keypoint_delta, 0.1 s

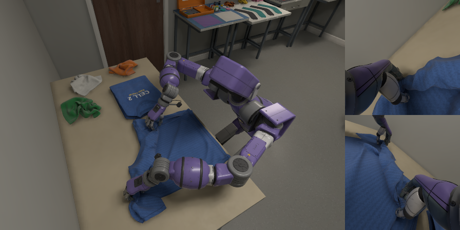R -78 868 729, -3 100 -3, -78 -4 -62, 32, tips 15 24 125, 21 70 125, 4 71 126, -13 71 122. L -141 874 354, -3 100 -1, 98 3 19, 32, tips 15 -23 124, 21 -70 125, 4 -70 125, -13 -71 122. Base. Camera 1697, 1 73 69, 100 -2 0

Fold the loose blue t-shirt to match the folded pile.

R500500500496500497504500503t500502500i500498500m500497500r500498500 L500500500487499497513500502t501488498i500506499m500503499r500506500
